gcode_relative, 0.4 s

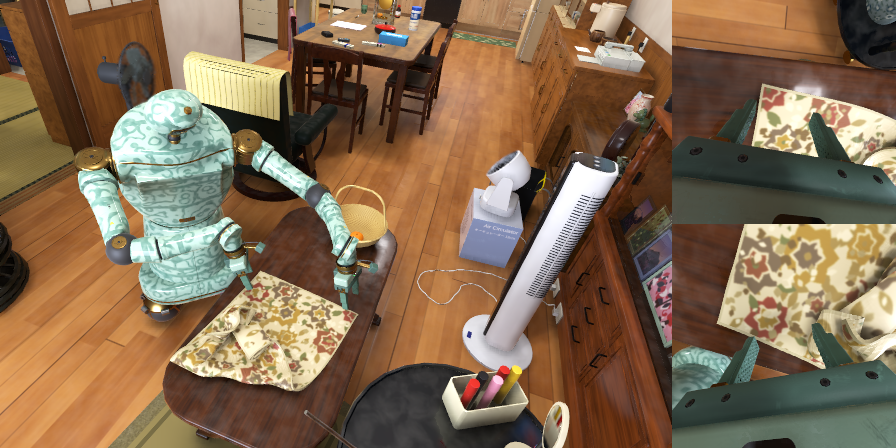R 547 137 586, 9 26 -96, 96 -27 2, 70. L 745 425 578, 20 11 -97, 61 -79 4, 70. Camera 1501 -81 1598, -69 38 -62, 42 90 9

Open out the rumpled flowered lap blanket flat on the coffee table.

T1 G91 G1 X-68.7 Y43.1 Z-3.8 A5.6 B-3.0 C6.0 S70.4
